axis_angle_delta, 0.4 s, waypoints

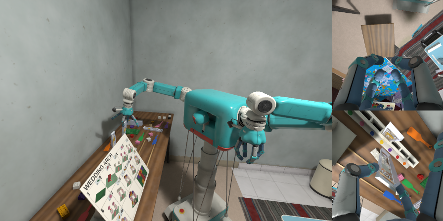R 537 -305 263, 16 -12 -98, -64 -77 0, 43, tips 0 -29 123, 93 0 111, 0 28 123, -93 0 111. L 286 413 360, 0 0 -100, -62 -78 0, 23, tips 0 18 123, 18 0 123, 0 -18 123, -18 0 123. Base. Camera 805 667 710, -49 -80 -33, -86 51 3

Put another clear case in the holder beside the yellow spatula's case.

right position: 6.6 5.8 0.2; rotation: -0.51 -0.55 0.66 1.9; gripper: 4.0; thumb: 0.0 0.1 0.0; index: 0.0 0.0 0.0; middle: 0.0 -0.2 -0.1; ring: -0.1 0.0 -0.1
left position: 0.0 -0.1 0.0; rotation: 0.08 0.07 0.99 0.7; gripper: 2.3; thumb: 0.0 0.0 0.0; index: 0.0 0.0 0.0; middle: 0.0 0.0 0.0; ring: 0.0 0.0 0.0
base: 0.1 0.0 -0.1
